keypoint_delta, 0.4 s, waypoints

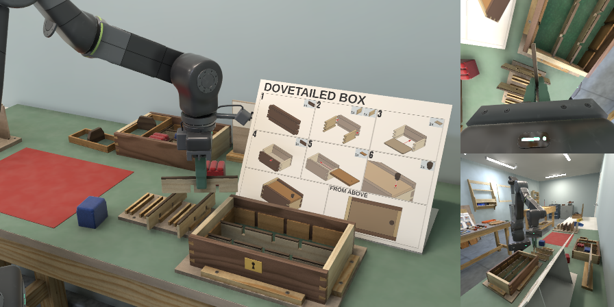R -71 542 1036, -1 100 0, 0 0 -100, 5. Base. Camera 1504, -1 42 91, 100 2 0

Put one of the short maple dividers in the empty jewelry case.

R580495438516500489488499510 B500500500
